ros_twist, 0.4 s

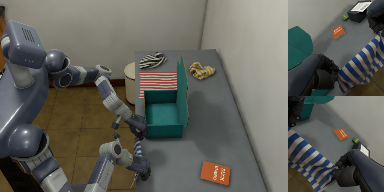R 434 -92 914, -1 0 -100, 99 14 -1, 0, tips 19 52 119, 17 63 126, 4 52 123, -13 53 122, -28 55 109. L 427 96 928, -1 0 -100, -99 13 1, 0, tips 14 -57 117, 22 -59 126, 2 -56 125, -12 -51 122, -28 -54 109. Base. Camera 443 -788 2044, 1 72 -69, 100 -2 0

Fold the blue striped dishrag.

right_twist: {linear: {x: 0.096, y: 0.000, z: -0.009}, angular: {x: 0.00, y: 0.00, z: 0.00}}
right_gripper: {position: 0.000}
right_thumb: {thumb_x: 0.000, thumb_y: 0.000, thumb_z: 0.000}
right_index: {index_x: 0.000, index_y: 0.000, index_z: 0.000}
right_middle: {middle_x: 0.000, middle_y: 0.000, middle_z: 0.000}
right_ring: {ring_x: 0.000, ring_y: 0.000, ring_z: 0.000}
right_little: {little_x: 0.000, little_y: 0.000, little_z: 0.000}
left_twist: {linear: {x: 0.097, y: 0.000, z: -0.009}, angular: {x: 0.00, y: 0.00, z: 0.00}}
left_gripper: {position: 0.000}
left_thumb: {thumb_x: 0.000, thumb_y: 0.000, thumb_z: 0.000}
left_index: {index_x: 0.000, index_y: 0.000, index_z: 0.000}
left_middle: {middle_x: 0.000, middle_y: 0.000, middle_z: 0.000}
left_ring: {ring_x: 0.000, ring_y: 0.000, ring_z: 0.000}
left_little: {little_x: 0.000, little_y: 0.000, little_z: 0.000}
cmd_vel: {linear: {x: 0.000, y: 0.000}, angular: {z: 0.000}}
